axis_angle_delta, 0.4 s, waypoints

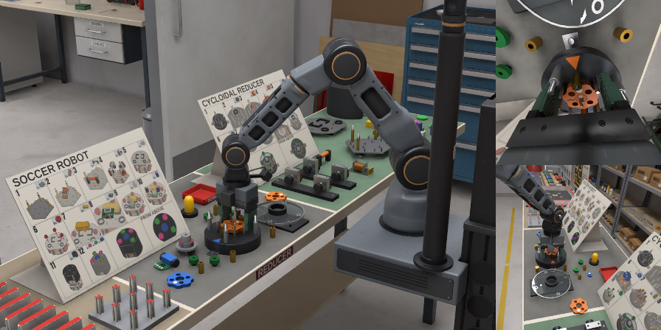R 429 236 52, 0 0 -100, -100 7 0, 67. Base. Camera -544 1677 899, 51 -78 -37, -84 -54 -2

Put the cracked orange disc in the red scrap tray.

position: 0.0 0.0 0.0; rotation: 0.58 -0.82 0.01 0.1; gripper: 5.5
base: 0.0 0.0 0.0
